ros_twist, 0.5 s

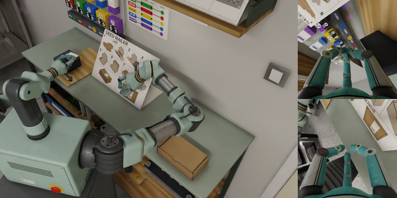R 530 -98 163, 12 63 -77, -15 -75 -64, 16, tips 0 -16 147, 14 8 147, -13 8 146. L 744 281 127, 96 -27 -5, -5 2 -100, 0, tips 0 6 146, 6 -5 145, -4 -4 145. Base. Camera -387 -446 1106, 67 16 -72, 23 -97 0

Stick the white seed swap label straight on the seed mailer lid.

right_twist: {linear: {x: 0.000, y: 0.000, z: 0.000}, angular: {x: 0.00, y: 0.00, z: 0.00}}
right_gripper: {position: 0.016}
right_thumb: {thumb_x: 0.000, thumb_y: 0.000, thumb_z: 0.000}
right_index: {index_x: 0.000, index_y: 0.000, index_z: 0.000}
right_middle: {middle_x: 0.000, middle_y: 0.000, middle_z: 0.000}
left_twist: {linear: {x: -0.002, y: -0.003, z: 0.013}, angular: {x: 0.00, y: 0.00, z: 0.00}}
left_gripper: {position: 0.022}
left_thumb: {thumb_x: 0.000, thumb_y: 0.000, thumb_z: 0.000}
left_index: {index_x: 0.000, index_y: 0.000, index_z: 0.000}
left_middle: {middle_x: 0.000, middle_y: 0.000, middle_z: 0.000}
cmd_vel: {linear: {x: 0.000, y: 0.000}, angular: {z: 0.000}}
